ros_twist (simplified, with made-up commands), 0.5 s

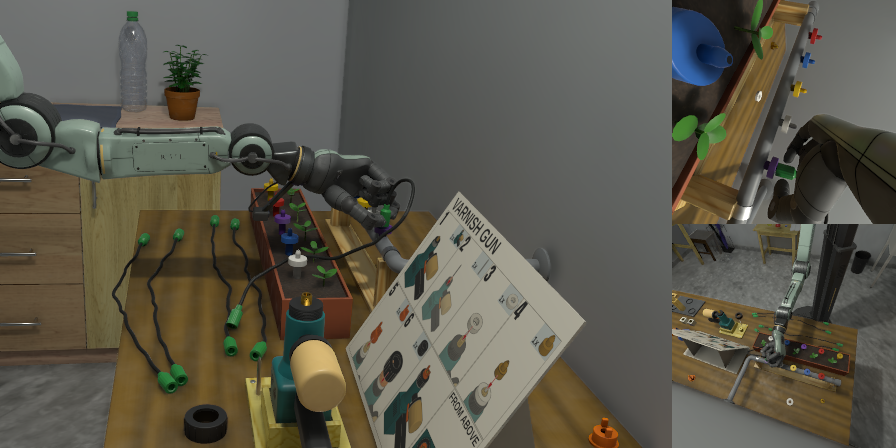R 506 628 147, 86 31 -41, -32 95 4, 16, tips 21 30 129, 24 77 130, 8 53 79, -14 50 70. Base. Camera 1332 -273 564, -69 64 -33, 66 74 7

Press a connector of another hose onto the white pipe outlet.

twist: {linear: {x: -0.014, y: -0.005, z: 0.007}, angular: {x: 0.00, y: 0.00, z: 0.00}}
gripper: {position: 0.016}
thumb: {thumb_x: 0.000, thumb_y: 0.009, thumb_z: -0.002}
index: {index_x: 0.000, index_y: -0.003, index_z: 0.000}
middle: {middle_x: 0.000, middle_y: -0.001, middle_z: 0.011}
ring: {ring_x: 0.000, ring_y: -0.001, ring_z: 0.011}
cmd_vel: {linear: {x: 0.000, y: 0.000}, angular: {z: 0.000}}
